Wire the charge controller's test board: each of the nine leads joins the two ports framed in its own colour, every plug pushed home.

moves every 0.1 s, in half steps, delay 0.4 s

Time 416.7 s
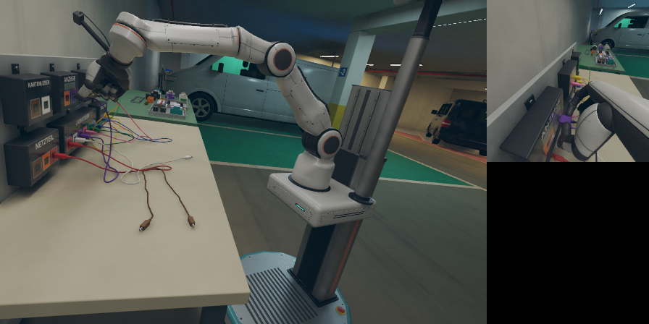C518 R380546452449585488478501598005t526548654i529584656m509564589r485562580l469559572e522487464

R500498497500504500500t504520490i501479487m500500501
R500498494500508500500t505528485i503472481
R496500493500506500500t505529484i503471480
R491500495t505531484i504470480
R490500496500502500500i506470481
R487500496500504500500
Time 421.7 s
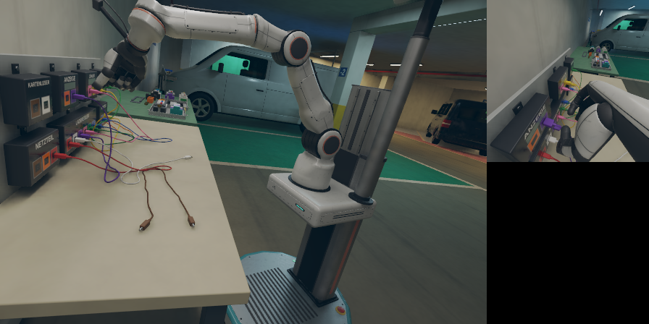C518 R395535459452587488477501597017t524539655i524594657m509562606r486557594l470555585e535474470

R494526626497508494500
R492528622497510497500
R490530622497510497500
R485530621496508499500
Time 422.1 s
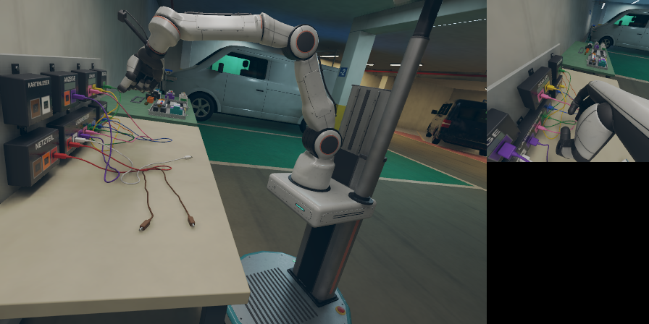C518 R399539482457589485478506597018t524538655i524595657m509562606r486557594l470555585e539470477

R483530621497508500500
R481530619497508503500
R481530619499508504500
R481530619499508504500
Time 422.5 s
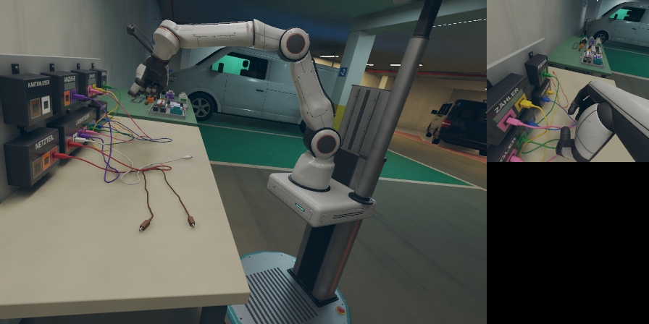C518 R396547512459590484485510598018t524538655i524595657m509562606r486557594l470555585e534473488

R480530615499508507500
R478532617499506507500
R477532618500506508500
R477532618502506510500
